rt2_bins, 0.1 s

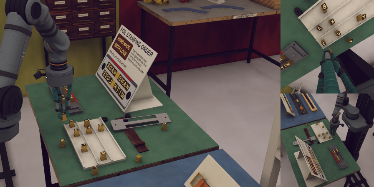R 338 81 67, -1 -2 -100, 16 -99 2, 21. Base. Camera 80 -1230 853, 37 81 -47, 91 -40 2

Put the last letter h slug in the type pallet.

0 132 150 128 128 128 124 222 128 128 128
